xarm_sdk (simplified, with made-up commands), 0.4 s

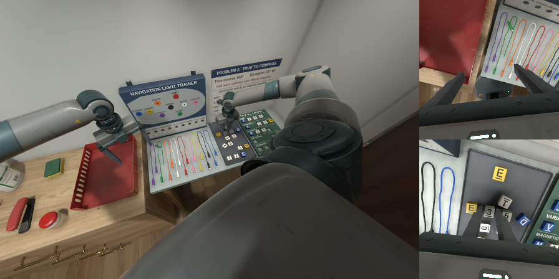R 466 -516 28, 0 0 -100, -32 -95 0, 33. L 560 -22 222, 0 0 -100, 0 -100 0, 128. Base. Camera 110 -52 750, 43 -39 -81, -67 -74 0
right.set_servo_cartesian([466.3, -515.7, 27.6, -180.0, -0.1, -18.7])
right.set_gripper_position(218)
left.set_servo_cartesian([559.7, -21.5, 222.0, -179.9, 0.1, 0.0])
left.set_gripper_position(850)
base.move(0.0, 0.0, 0.0)

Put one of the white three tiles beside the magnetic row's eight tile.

right.set_servo_cartesian([465.9, -515.8, 26.7, -180.0, -0.1, -18.7])
right.set_gripper_position(9)
left.set_servo_cartesian([559.6, -21.4, 222.1, -179.9, 0.1, 0.0])
base.move(0.1, 0.1, 0.0)
